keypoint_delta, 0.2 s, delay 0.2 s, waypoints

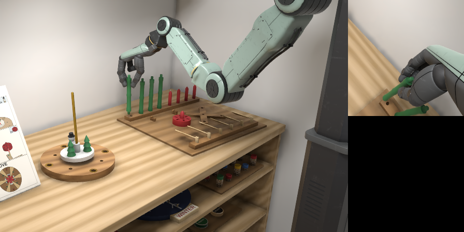R -125 562 1752, -5 100 3, -92 -5 39, 6, tips 20 43 148, 31 71 150, 8 65 149, -13 51 68. Base. Camera 726, 3 36 93, 100 -7 0

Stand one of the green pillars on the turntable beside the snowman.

R447497409492501505500501488t501519493i498487496m500494497r500500499 B500500500
